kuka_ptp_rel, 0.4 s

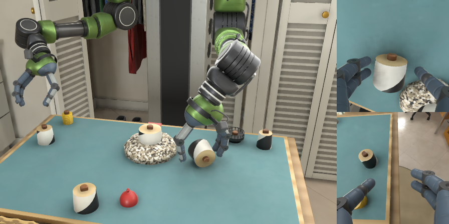R joints 32 -16 109 57 -95 33, 457 -269 92, 69 14 -71, 20 -98 0, 62, tips 0 -40 146, 12 39 147, -12 39 147. L joints 13 3 93 37 -82 117, 504 249 47, -6 -4 -100, 63 -78 0, 76, tips 0 47 146, 12 -45 147, -12 -46 147. Torso joints 674. Base. Camera 1209 408 499, -85 -29 -43, -32 95 0

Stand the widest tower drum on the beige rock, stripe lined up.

L: PTP_REL {A1 2.92, A2 9.45, A3 -15.45, A4 6.01, A5 -8.46, A6 3.46}
L: GRIP(76.2)
